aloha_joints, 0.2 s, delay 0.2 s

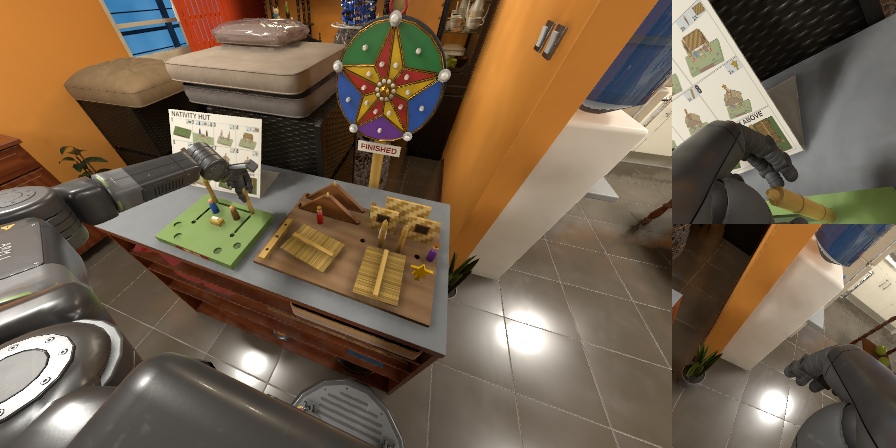R joints 7 117 24 107 -76 77 -143, 381 -396 462, 0 0 -100, 98 -17 0, 96, tips 15 -12 123, 21 106 124, 4 106 125, -13 107 122, -28 104 102. L joints 76 73 -86 83 61 -49 44, 529 526 118, 1 2 -100, -93 -37 -2, 31, tips 15 -24 125, 24 -69 126, 7 -70 125, -10 -41 61, -22 -40 55. Torso joints 336. Base. Head 20 46. Camera 73 28 608, 64 24 -73, 34 -94 0
[1.322, 1.267, -1.493, 1.441, 1.056, -0.859, 0.764, 0.32, 0.015, -0.024, 0.125, 0.024, -0.069, 0.126, 0.007, -0.070, 0.125, -0.010, -0.041, 0.061, -0.022, -0.040, 0.055, 0.124, 2.046, 0.413, 1.875, -1.318, 1.350, -2.503, 1.00, 0.015, -0.012, 0.123, 0.021, 0.106, 0.124, 0.004, 0.106, 0.125, -0.013, 0.107, 0.122, -0.028, 0.104, 0.102, 0.336, 0.000, 0.000, 0.000, 0.349, 0.804]

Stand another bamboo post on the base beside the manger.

[1.329, 1.268, -1.489, 1.445, 1.059, -0.870, 0.760, 0.33, 0.015, -0.024, 0.125, 0.024, -0.070, 0.126, 0.007, -0.069, 0.125, -0.010, -0.041, 0.065, -0.022, -0.039, 0.059, 0.124, 2.046, 0.413, 1.875, -1.319, 1.350, -2.503, 1.00, 0.015, -0.012, 0.123, 0.021, 0.106, 0.124, 0.004, 0.106, 0.125, -0.013, 0.107, 0.122, -0.028, 0.104, 0.102, 0.336, 0.000, 0.000, 0.000, 0.348, 0.803]
